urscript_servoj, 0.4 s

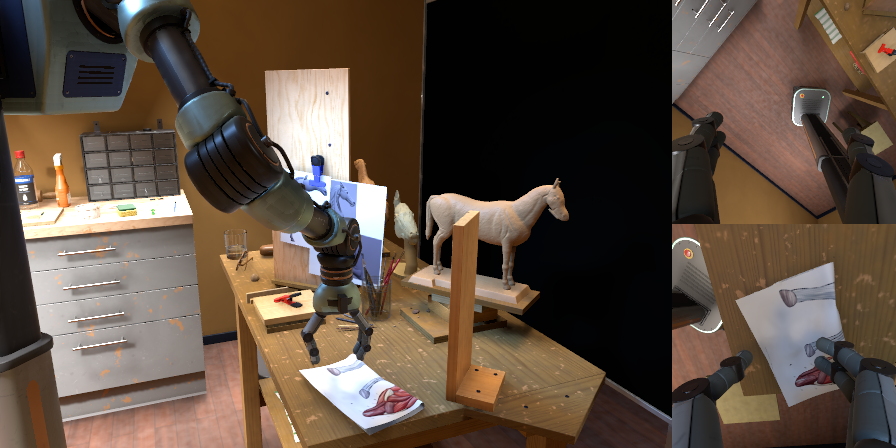R joints -28 40 92 40 -63 49, 252 -458 862, 0 0 -100, 67 -74 0, 69, tips 0 -44 145, 12 43 147, -12 42 147. L joints 14 125 137 -55 76 -51, 313 326 1378, 0 0 -100, 0 -100 0, 126, tips 0 75 145, 12 -74 147, -12 -74 147. Torso joints 939. Camera -561 -846 1353, 87 42 -25, 43 -90 -1
servoj([-0.4965, 0.7064, 1.6075, 0.6947, -1.1037, 0.8629]) # right
rq_move(116) # right
set_thumb([0.000, -0.044, 0.145]) # right
set_index([0.012, 0.043, 0.147]) # right
set_middle([-0.012, 0.042, 0.147]) # right
servoj([0.2415, 2.1829, 2.3991, -0.9621, 1.3199, -0.8985]) # left
rq_move(0) # left
set_thumb([0.000, 0.075, 0.145]) # left
set_index([0.012, -0.074, 0.147]) # left
set_middle([-0.012, -0.074, 0.147]) # left
set_torso([0.939])

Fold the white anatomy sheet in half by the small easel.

servoj([-0.4947, 0.7040, 1.6040, 0.6935, -1.1042, 0.8623]) # right
rq_move(29) # right
set_thumb([0.000, -0.072, 0.143]) # right
set_index([0.012, 0.069, 0.145]) # right
set_middle([-0.012, 0.069, 0.145]) # right
